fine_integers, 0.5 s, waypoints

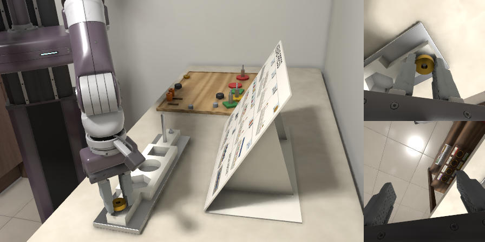R 332 -110 310, 0 0 -100, 0 100 0, 94. L 578 158 55, -1 1 -100, 20 -98 -1, 28. Base. Camera 1120 123 465, -86 28 -42, 33 94 -6
33206,-11009,31030,0,-31402,20,9400,57779,15795,5467,-31189,-3084,88,2812,0,0,0

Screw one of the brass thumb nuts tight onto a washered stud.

33225,-11032,31020,0,-31403,19,9400,57784,15802,5423,-31119,-3714,132,4312,-1,8,-2
